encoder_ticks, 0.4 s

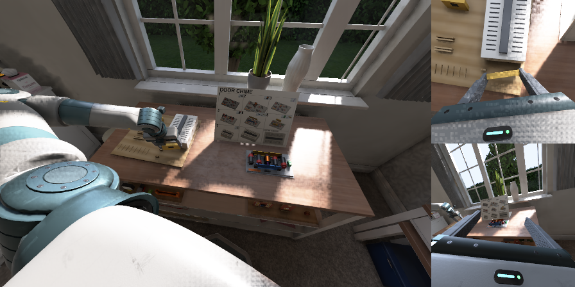R joints -36 25 76 131 -50 77 -26, 279 -444 315, 77 63 -7, 57 -73 -38, 128. L joints 57 87 -80 139 -130 77 93, 410 467 88, 30 19 -94, 55 -83 0, 89. Torso joints 689. Base. Head 30 50. Camera 118 39 651, 56 32 -76, 49 -87 0
1643,2331,2917,3540,1480,2923,1757,128,2692,3034,1142,3634,565,2924,3109,89,689,0,0,2048,2385,2612

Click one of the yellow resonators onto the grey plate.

1643,2330,2916,3539,1480,2924,1755,128,2780,2827,1119,3647,589,3093,3220,79,690,0,0,2048,2383,2612
